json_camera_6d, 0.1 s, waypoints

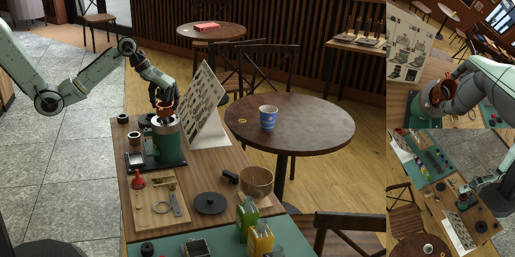R -110 -91 1462, 1 87 49, 96 12 -24, 40, tips 19 16 149, 20 96 150, 8 54 76, -14 51 67. Base. Camera 1680, -1 -87 -49
{"arm": {"position": [-0.110, -0.091, 1.462], "rotation": [0.273, -0.474, 0.837, 0.962, 0.123, -0.244], "gripper": 0.040, "thumb": [0.019, 0.016, 0.149], "index": [0.020, 0.096, 0.150], "middle": [0.008, 0.054, 0.076], "ring": [-0.014, 0.051, 0.067]}, "base": [0.000, 0.000, 0.000]}

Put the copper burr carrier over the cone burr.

{"arm": {"position": [-0.111, -0.092, 1.462], "rotation": [0.274, -0.474, 0.837, 0.962, 0.123, -0.245], "gripper": 0.025, "thumb": [0.022, 0.052, 0.141], "index": [0.024, 0.062, 0.143], "middle": [0.008, 0.053, 0.077], "ring": [-0.014, 0.051, 0.067]}, "base": [-0.001, 0.000, 0.000]}
